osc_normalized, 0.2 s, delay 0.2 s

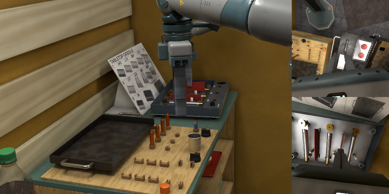R 390 -718 948, -4 2 -100, -30 -95 0, 2. L 542 328 1199, 0 0 -100, 0 100 0, 28. Base. Camera 629 1234 1528, -1 -95 -31, -100 3 -6

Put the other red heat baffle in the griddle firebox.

[0.002, 0.013, 0.001, 0.000, 0.000, 0.000, 1.00, 0.000, 0.000, 0.000, 0.000, 0.000, 0.000, 0.57, 0.000, 0.000, 0.000]
